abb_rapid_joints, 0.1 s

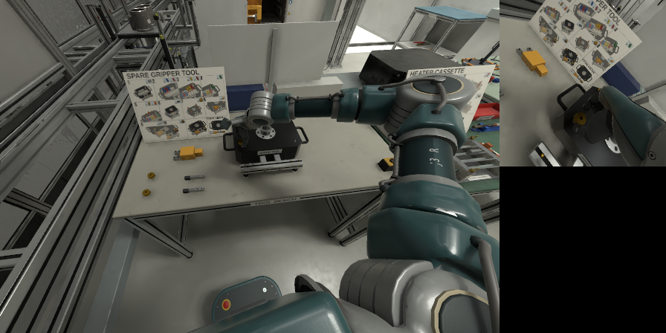R joints 100 49 -111 106 61 -51 59, 592 -134 968, 0 2 -100, 98 18 0, 11, tips 15 28 124, 15 64 126, 7 45 63, -10 42 56, -22 42 51. Torso joints 707. Base. Head -17 52. Camera 126 -26 1421, 59 -18 -79, -29 -96 0
MoveAbsJ [100.3,49.2,-110.8,105.6,61.3,-51.3,59.2], vmax, fine, tool0;
g_MoveTo 10.9;
Set_thumb [15.3,28.4,124.2];
Set_index [15.0,63.9,125.6];
Set_middle [6.8,44.6,63.0];
Set_ring [-10.5,42.4,56.0];
Set_little [-22.1,42.0,51.2];
Set_torso [706.9];
Set_base [0.0,0.0,0.0];
Set_head [-16.9,52.0];

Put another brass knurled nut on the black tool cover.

MoveAbsJ [100.3,49.2,-110.8,105.6,61.5,-51.2,58.9], vmax, fine, tool0;
g_MoveTo 0.0;
Set_thumb [16.3,40.2,121.3];
Set_index [17.1,52.1,122.4];
Set_middle [6.8,44.6,62.9];
Set_ring [-10.7,42.6,55.6];
Set_little [-21.6,41.6,51.2];
Set_base [0.2,-0.1,0.0];
